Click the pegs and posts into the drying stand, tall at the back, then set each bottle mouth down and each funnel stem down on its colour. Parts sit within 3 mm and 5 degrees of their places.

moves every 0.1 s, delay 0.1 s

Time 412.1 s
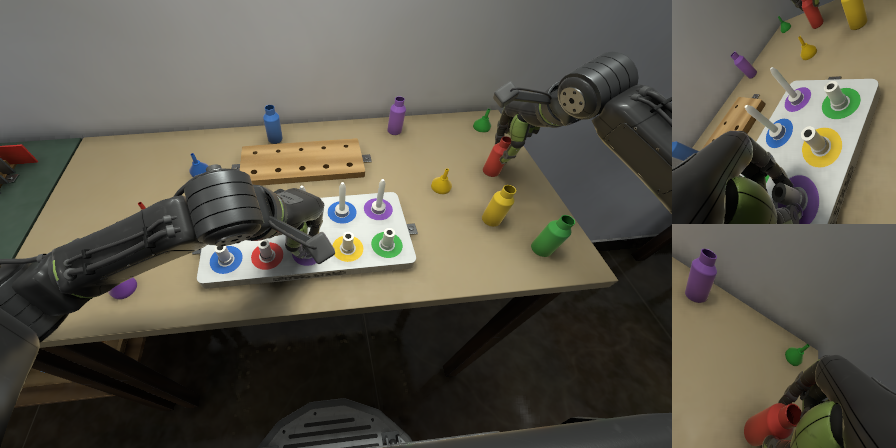C553 R588606375502600499507500600018t515524624i515569626m506545563r490542556l478542551e617574285 L489612325500600500452500412005t516468624i516441625m507455563r490457556l478458551e406590288

Rt501512498i502488497 L499498499t500497499i500502499
L498497499t500501500i500499500
L498495499t500503500i500497500
L499484499t500505500i500496500
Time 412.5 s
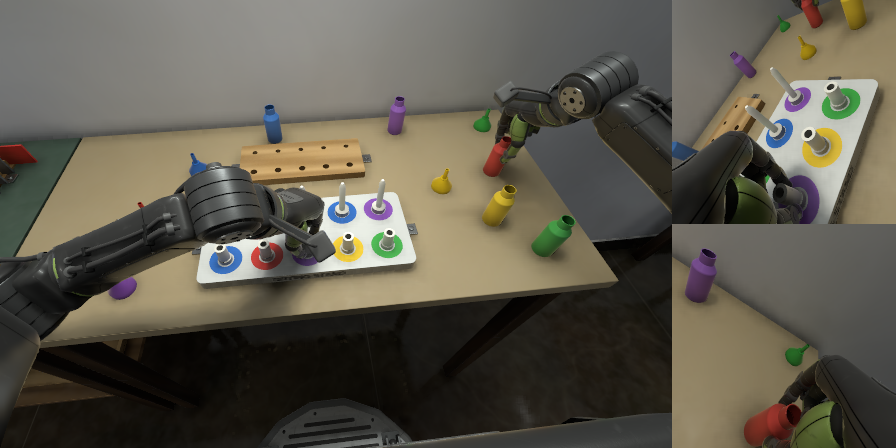C553 R587606375502600499507501600018t515523625i515568625m506545563r490543556l478542551e617574285 L489611324500600499452499412006t515469624i516440625m507455563r490457556l478458551e406589288

L500471499t500517500i500481500m500502503r500502504l500502503
L499459499500500499500t500518500i500478500m500501507l500501503
R499498499 L498454500499499497500t500514500i500483500m499499507r500502507l501502506
R499486499500500501500 L495462502497496492500i499494500m499500506r500500504l501501502
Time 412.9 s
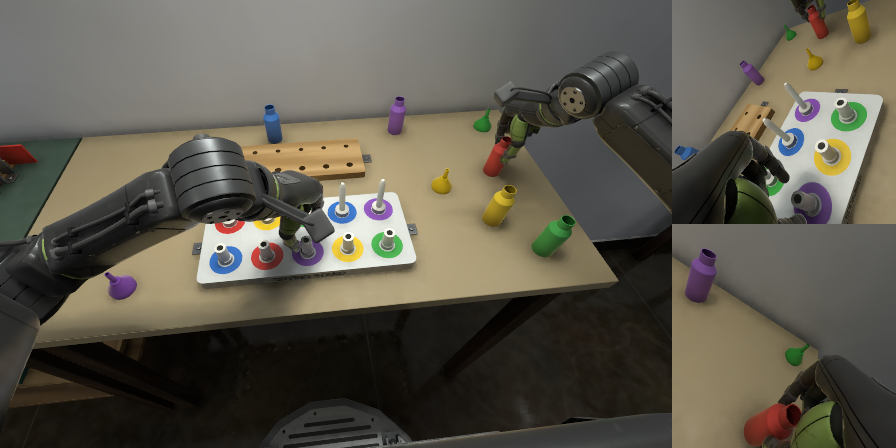C553 R588606375502600499507501600018t515523625i515568625m506545563r490543556l478542551e617574285 L488600324500600499452500412027t515483624i516424626m507457566r490458559l478459553e408584292

R500472499499500504500 L492474504495493487500i499499500m500500505r500500502l501502503
R501458499498501510500 L490483504494492485500m500501504r500500502l501501503
R500454499497501515500 L491487504494493485500l500500504e488505489
R497456498496501517500 L492489504494493484500r500500502l500500502e487506487
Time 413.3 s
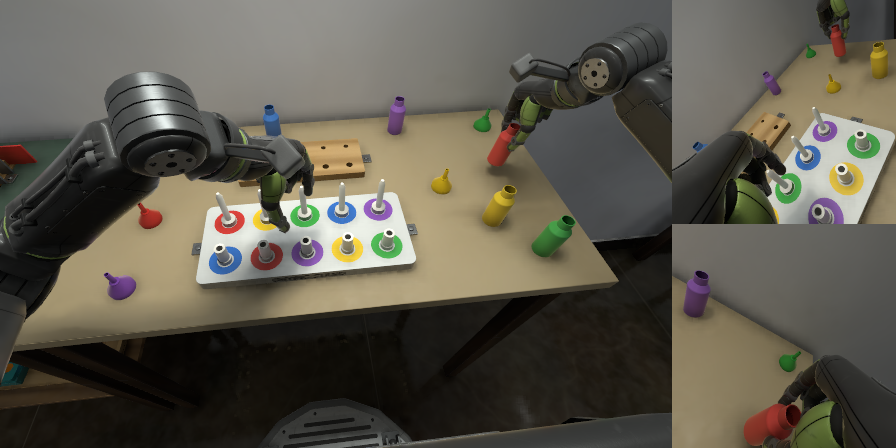C553 R587596375494600498508503600018t515523625i516568626m506545563r490543556l478542551e617571286 L486587325518598493460501408037t515489624i515418626m506456573r490459563l479461557e405582292

R491460495496502519500 L492490504494492484500r500500502l500500501
R480469491496502519500 L491490504494492485500
R470479486496502518500 L491490504494492485500r500501501
R461486483496502519500t502513497 L491490504494492485500
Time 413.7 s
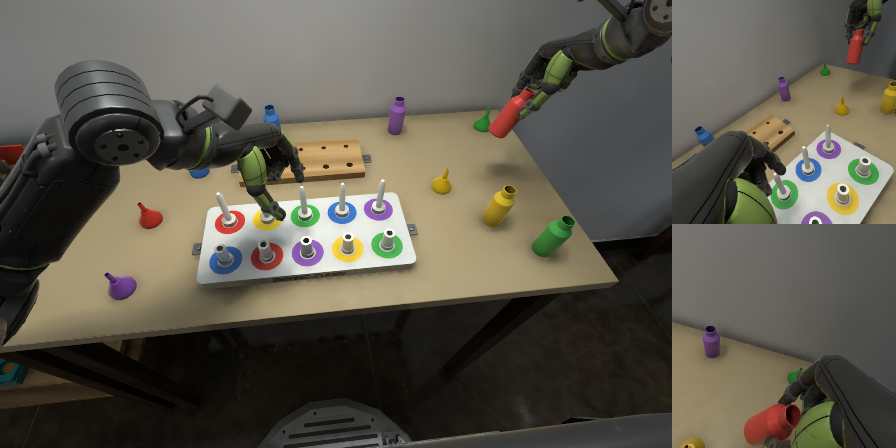C553 R582579373467594493509510599018t515523625i516568626m506545563r490543555l478542551e616567289 L484582327541590488471500404037t515489624i515418626m506457574r490459565l479461559e400585286

R456490480496502519500 L492490503494492485500
R455491480496502519500 L492490503495493485500
R455491480496501519500e500509496 L492490503495493484500
R455492480496501519500 L492491504494492484500
